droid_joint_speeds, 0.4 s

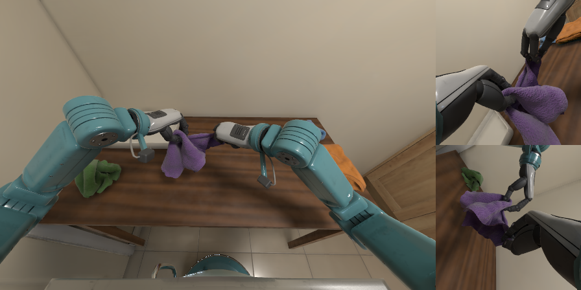R joints 41 23 -40 133 30 -74 -9, 459 -20 1022, 55 13 -82, 33 87 36, 0, tips 13 45 122, 21 54 124, 4 56 125. L joints 50 40 -37 135 42 -83 33, 462 115 1032, 22 -14 -96, -82 50 -26, 1, tips 16 -42 122, 22 -58 125, 4 -60 126. Torso joints 300. Base. Head 0 49. Camera 149 0 1353, 66 0 -75, 0 -100 0

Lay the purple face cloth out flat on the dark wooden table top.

[0.00, 0.00, 0.00, 0.00, 0.00, 0.00, 0.00, 1.00, 0.000, 0.000, 0.000, 0.000, 0.000, 0.000, 0.000, 0.000, 0.000, 0.00, 0.00, 0.00, 0.00, 0.00, 0.00, 0.00, 0.52, -0.004, 0.078, 0.014, 0.001, -0.061, 0.008, -0.001, -0.042, 0.003, 0.000, 0.000, 0.000, 0.000, 0.00, 0.00]
